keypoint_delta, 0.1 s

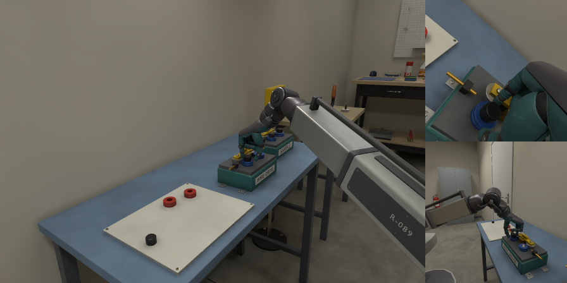R 119 351 925, 0 100 0, -81 1 59, 18, tips 15 23 122, 15 75 123, 6 36 87, -8 31 78, -18 32 70. Base. Camera 1255, -1 31 95, 100 2 0

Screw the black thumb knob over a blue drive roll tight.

R496501502496501503503501498t500499500i500498500m500500500l501500500 B500500500
